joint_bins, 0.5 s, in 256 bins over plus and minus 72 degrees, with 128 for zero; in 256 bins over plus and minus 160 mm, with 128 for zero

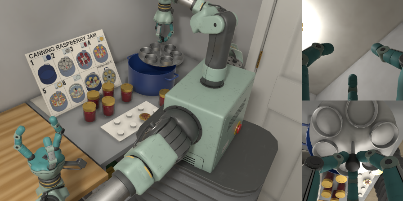R joints 107 65 -92 73 -136 133 -16, 485 -531 252, 0 0 -100, -90 43 0, 17, tips 0 -16 146, 14 8 146, -16 10 146. L joints 38 77 -75 122 -1 149 -27, 301 390 395, 0 0 100, 11 -99 0, 72, tips 0 43 147, 38 -22 147, -39 -22 147. Torso joints 381. Base. Camera -213 763 926, 40 -71 -58, -85 -53 6

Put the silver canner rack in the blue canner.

109 126 137 133 134 112 145 4 128 128 128 128 128 128 128 128 128 128 128 128 128 128 128 128 129 128 128 128 128 128 128 128 128 128 128 128 128 128
